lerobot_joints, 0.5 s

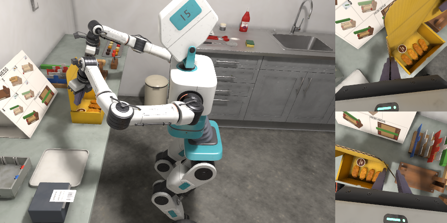R joints 94 25 -63 70 -107 104 29, 616 -180 1028, 28 4 -96, 19 -98 1, 35. L joints 102 31 -83 87 -91 82 27, 582 91 1003, 35 -21 -91, -51 -86 0, 2. Torso joints 283. Base. Camera 171 1138 1750, -2 -81 -59, -100 -3 8
{"right_j1.pos": 93.7, "right_j2.pos": 25.5, "right_j3.pos": -62.6, "right_j4.pos": 69.7, "right_j5.pos": -107.0, "right_j6.pos": 104.2, "right_j7.pos": 28.7, "right_grip.pos": 27, "left_j1.pos": 101.7, "left_j2.pos": 30.6, "left_j3.pos": -82.9, "left_j4.pos": 87.1, "left_j5.pos": -91.5, "left_j6.pos": 81.8, "left_j7.pos": 26.7, "left_grip.pos": 2, "t1.pos": 283.2, "forward.pos": 0.0, "left.pos": 0.0, "turn_left.pos": 0.0}

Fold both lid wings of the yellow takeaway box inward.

{"right_j1.pos": 97.8, "right_j2.pos": 23.8, "right_j3.pos": -69.8, "right_j4.pos": 69.4, "right_j5.pos": -102.1, "right_j6.pos": 103.1, "right_j7.pos": 40.5, "right_grip.pos": 27, "left_j1.pos": 104.8, "left_j2.pos": 23.3, "left_j3.pos": -86.4, "left_j4.pos": 87.7, "left_j5.pos": -96.5, "left_j6.pos": 86.3, "left_j7.pos": 55.7, "left_grip.pos": 0, "t1.pos": 283.3, "forward.pos": 0.0, "left.pos": 0.0, "turn_left.pos": 0.0}
